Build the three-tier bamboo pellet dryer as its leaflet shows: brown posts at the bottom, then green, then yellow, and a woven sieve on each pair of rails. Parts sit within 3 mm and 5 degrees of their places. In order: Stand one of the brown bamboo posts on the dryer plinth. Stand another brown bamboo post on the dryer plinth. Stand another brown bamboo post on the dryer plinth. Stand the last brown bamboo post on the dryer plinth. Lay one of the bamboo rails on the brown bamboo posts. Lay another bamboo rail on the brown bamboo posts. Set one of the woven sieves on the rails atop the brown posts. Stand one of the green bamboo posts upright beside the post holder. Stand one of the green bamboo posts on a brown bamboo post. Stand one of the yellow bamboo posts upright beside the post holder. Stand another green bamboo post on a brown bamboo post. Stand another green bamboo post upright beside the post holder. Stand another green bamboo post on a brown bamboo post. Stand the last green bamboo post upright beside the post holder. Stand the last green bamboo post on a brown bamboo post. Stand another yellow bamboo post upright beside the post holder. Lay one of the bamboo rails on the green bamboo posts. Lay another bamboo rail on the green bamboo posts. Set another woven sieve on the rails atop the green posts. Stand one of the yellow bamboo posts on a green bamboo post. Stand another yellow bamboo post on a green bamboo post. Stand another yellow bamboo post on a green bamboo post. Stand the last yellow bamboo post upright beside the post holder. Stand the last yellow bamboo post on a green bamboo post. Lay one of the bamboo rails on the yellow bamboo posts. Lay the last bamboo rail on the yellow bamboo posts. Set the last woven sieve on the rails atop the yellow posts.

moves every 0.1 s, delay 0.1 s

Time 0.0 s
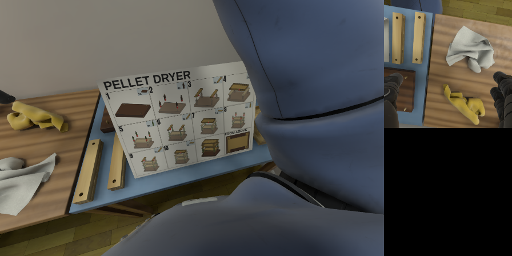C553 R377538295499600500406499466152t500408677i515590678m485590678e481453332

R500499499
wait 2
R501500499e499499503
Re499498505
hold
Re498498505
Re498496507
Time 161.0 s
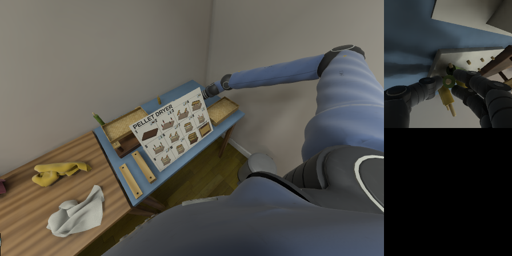C553 R480660423420560501464454419014t500481677i515518679m485517678e632555370

Rt500511496i500488497m500492497
Rt500513495i500488497m500492496
Rt500514494i500487496m500490496
Rt500515493i500486495m500488495
Rt500516493i500485494m500487494
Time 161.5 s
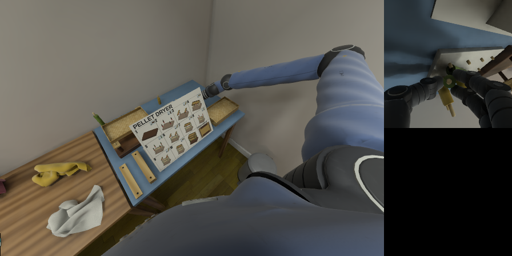C553 R480659423420560501465454419011t500483676i515517678m485516678e632555370

Rt500518492i500484493m500485493
Rt500519491i500482493m500483493
hold
hold
R504497498
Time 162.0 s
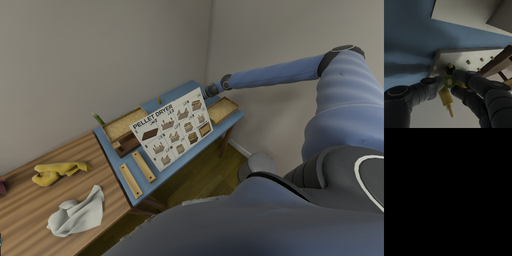C553 R480659423420560501465454419011t500483676i515517678m485516678e632555370

R509495498
R513492497
R514490495
R516486494
R518482494
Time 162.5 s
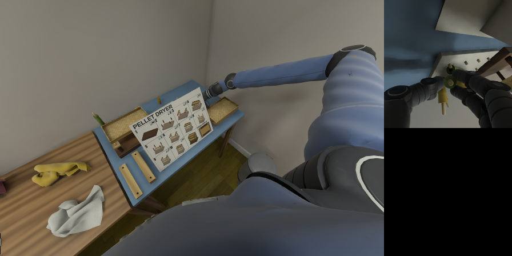C553 R486657421420560501464454419010t500484675i515517678m485515678e637554366

R519479498501499497500
R518476504502498494500e508482495
R514474514503497490500i500481492m500489495e497475503
R510474521503496487500e487473511
R507474524503495485500e480471516
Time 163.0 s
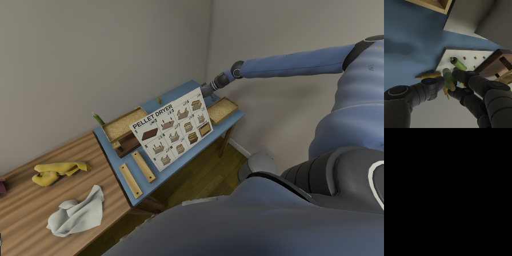C553 R496645425427568501462461416006t500485675i515516678m485510676e642545362

R506473525504495484500e472467519
R502474520504495483500
R495475513503495482500
R486477505503494482500
R478478498503494482500
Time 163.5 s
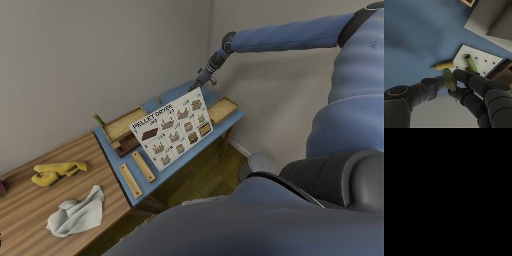C553 R498633435448586501461477411006t500485675i515517678m485511676e629529370

R471480490503494482500
R465482484502494481500e434462524
R460483480502493481500e425461523
R459483480502493482500e422465519
R462484481501493483500e422469514
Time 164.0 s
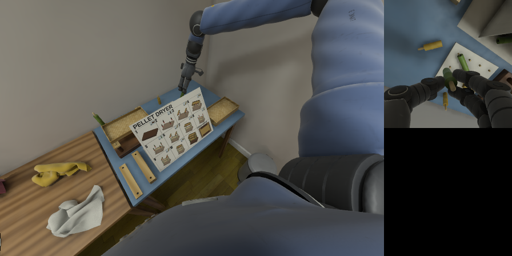C553 R484625429475597501467492406006t500485675i515517678m485511676e599509382

R466486482500494484500
R473489486500496487500
R481492490500497491500
R491495494
Rt500517493i500480491m500491496
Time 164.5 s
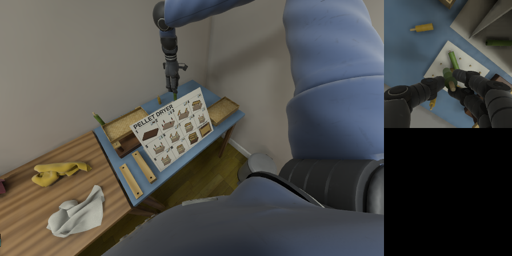C553 R469619421500600500475500403006t500485675i515517678m485511676e568497385

hold
hold
hold
hold
hold
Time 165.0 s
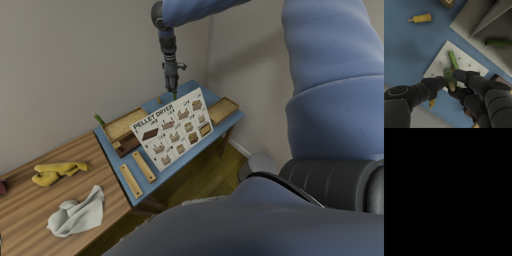C553 R469619421500600500475500403007t500485675i515517678m485511676e566496385

hold
hold
hold
hold
hold
